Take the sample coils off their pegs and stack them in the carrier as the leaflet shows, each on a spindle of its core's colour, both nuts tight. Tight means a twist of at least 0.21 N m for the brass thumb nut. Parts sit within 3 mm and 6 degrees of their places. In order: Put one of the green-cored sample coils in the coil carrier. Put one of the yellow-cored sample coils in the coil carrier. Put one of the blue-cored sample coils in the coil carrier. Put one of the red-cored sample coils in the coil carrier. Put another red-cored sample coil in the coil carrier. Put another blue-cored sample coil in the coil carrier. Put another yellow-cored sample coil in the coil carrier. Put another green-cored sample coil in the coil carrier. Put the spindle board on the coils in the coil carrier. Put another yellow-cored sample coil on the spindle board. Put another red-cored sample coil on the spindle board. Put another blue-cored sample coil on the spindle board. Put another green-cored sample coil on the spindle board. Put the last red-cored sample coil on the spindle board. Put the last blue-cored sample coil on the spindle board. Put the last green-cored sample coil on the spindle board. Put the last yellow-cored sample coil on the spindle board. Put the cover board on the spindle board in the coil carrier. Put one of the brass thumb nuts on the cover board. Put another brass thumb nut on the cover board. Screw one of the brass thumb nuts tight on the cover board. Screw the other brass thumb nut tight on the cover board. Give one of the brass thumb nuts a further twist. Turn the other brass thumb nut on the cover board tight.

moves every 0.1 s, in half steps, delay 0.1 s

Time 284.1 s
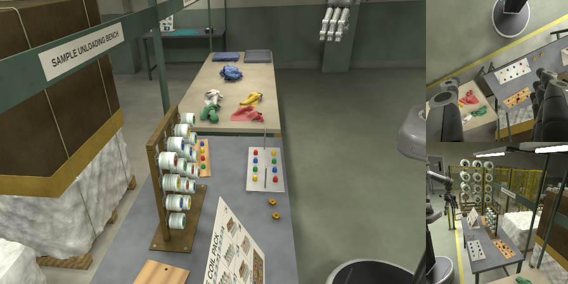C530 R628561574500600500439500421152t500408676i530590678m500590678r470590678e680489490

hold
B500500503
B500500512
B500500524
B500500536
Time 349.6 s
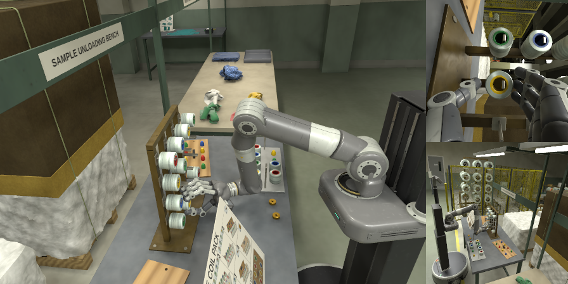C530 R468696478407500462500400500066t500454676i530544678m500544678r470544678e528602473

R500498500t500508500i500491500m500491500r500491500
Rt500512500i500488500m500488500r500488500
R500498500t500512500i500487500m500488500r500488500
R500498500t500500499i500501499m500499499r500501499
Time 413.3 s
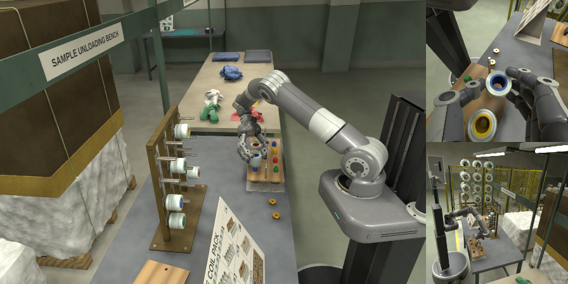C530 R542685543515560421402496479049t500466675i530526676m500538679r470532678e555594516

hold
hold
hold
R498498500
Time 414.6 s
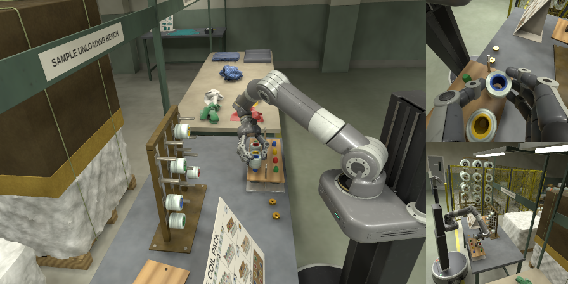C530 R542687543515562423402497479049t500466675i530526676m500538679r470532678e553594514

R500526500
R500522500
R500512498
hold
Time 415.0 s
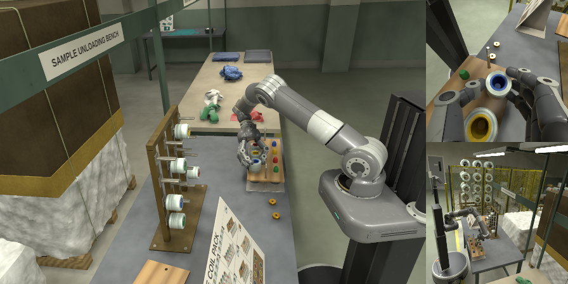C530 R542694543515563424402498479049t500466675i530526676m500538679r470532678e552597515

hold
R500502500t500508499m500489498r500495499
R500504500t500503499m500496499r500498499
R500502500t500499500i500501500m500501500r500501500
R500498500t500498500i500502500m500502500r500502500
R500482500t500497500i500504500m500503500r500504500
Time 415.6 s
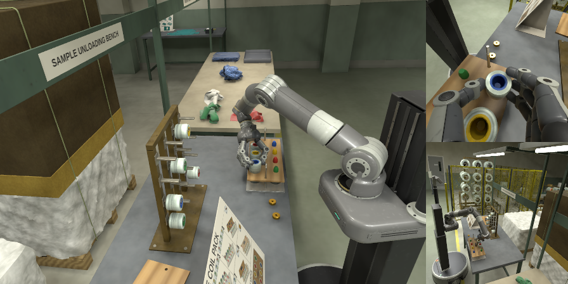C530 R542694543515563424402497479052t500464675i530526676m500539679r470533678e551597515

R498460498t500496500i500505500m500504500r500505500
R497440495500506498500t500490500i500514501m500508499r500510500
R494430489499516494500t500492500i500514501m500504499e512460482
R482430468493534484500i500511501m500501499e504462472
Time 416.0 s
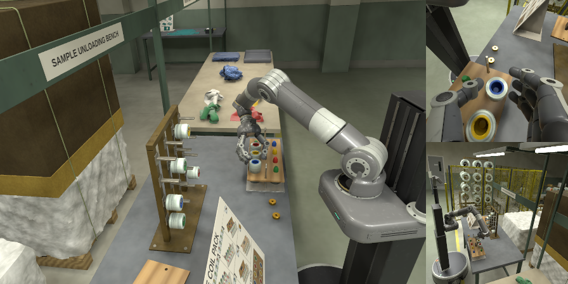C530 R541684542513563423402499482063t500458676i530536677m500545679r470540678e554592513

R467438442487552475500
R452450425482562468500m500499500
R441458417479562463500e490468451
R434462415475560462500e497464454
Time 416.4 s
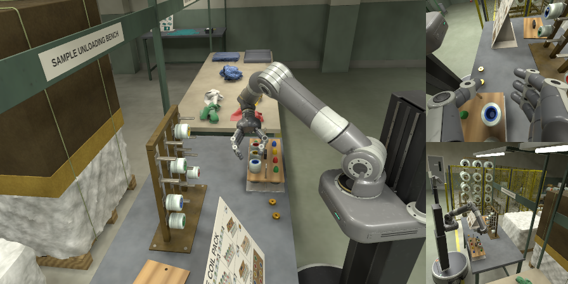C530 R533671529493555417404519521067t500455675i530543678m500545678r470544678e553584505

R430464414471560461500e499466453
R427464416467556461500e496470448
R423464415465554460500e492472441
R419464416464552458500e489476433
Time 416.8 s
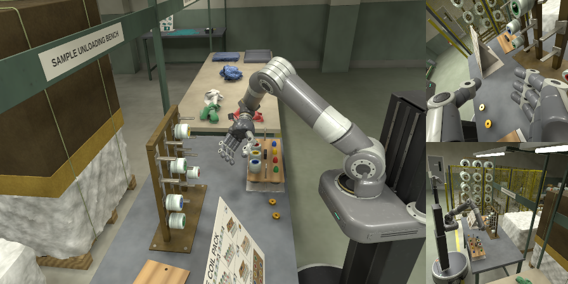C530 R518664513472543414427548548066t500454675i530543678m500544678r470544678e551576493

R415464415462550458500e492476429
R416464422461546461500e489482424
R417464426461544463500e488488420
R420468431461540463500e483498413
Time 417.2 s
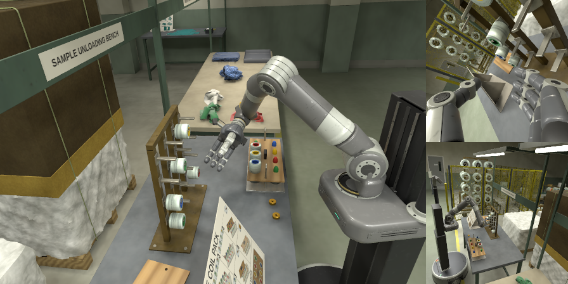C530 R499655495452531418466580550066t500454675i530543678m500544678r470544678e549571477

R423472435462536466500e485502413
R437484450470532476500e487506424
R451496468480530488500
R459502481490530500500
